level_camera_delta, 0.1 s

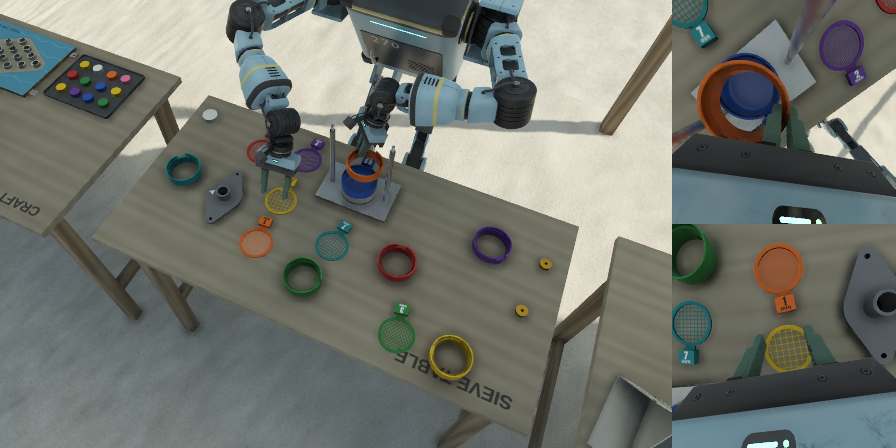R -166 1165 820, -16 88 -44, -94 -1 33, 53. L 77 1122 934, -25 97 -6, -27 -1 96, 9. Base. Camera 1241, 0 85 52, 100 -1 0

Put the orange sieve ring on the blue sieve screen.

R480509464500500500500 L488503484500500501491
